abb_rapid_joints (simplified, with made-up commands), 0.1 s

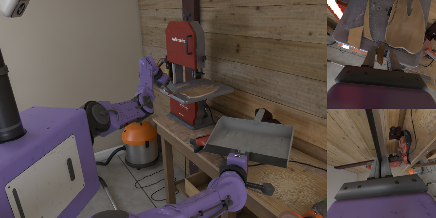R joints 86 -23 66 47 75 -25 129, 506 381 271, 17 99 -2, -1 -1 -100, 8. L joints 31 69 -86 48 -36 100 -78, 110 955 280, 38 55 -74, 82 -57 0, 34. Torso joints 791. Camera 518 -371 714, -31 88 -37, 95 30 -7
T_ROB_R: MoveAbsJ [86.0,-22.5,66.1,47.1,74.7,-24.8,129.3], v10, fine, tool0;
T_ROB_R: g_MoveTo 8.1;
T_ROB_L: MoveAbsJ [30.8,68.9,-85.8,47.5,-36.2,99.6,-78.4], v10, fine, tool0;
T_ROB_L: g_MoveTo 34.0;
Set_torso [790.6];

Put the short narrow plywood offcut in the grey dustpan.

T_ROB_R: MoveAbsJ [85.6,-22.4,66.5,47.2,74.9,-25.1,128.7], v20, fine, tool0;
T_ROB_R: g_MoveTo 1.0;
T_ROB_L: MoveAbsJ [31.2,69.1,-84.9,45.7,-35.9,97.5,-78.4], v80, fine, tool0;
T_ROB_L: g_MoveTo 32.5;
